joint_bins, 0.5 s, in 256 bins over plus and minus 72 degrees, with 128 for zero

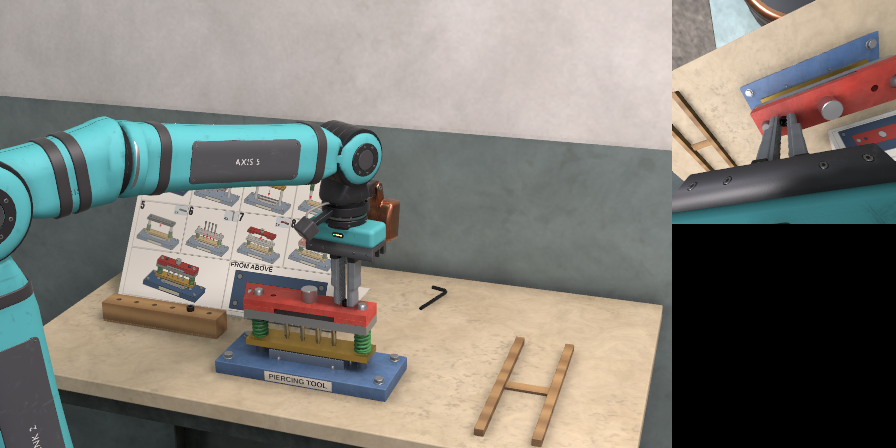R joints 26 -12 112 0 80 -21, 482 -206 137, 0 0 -100, 9 100 0, 11. Camera -814 -769 776, 86 38 -35, 40 -92 -1

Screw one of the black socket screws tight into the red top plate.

128 128 128 128 128 230 0
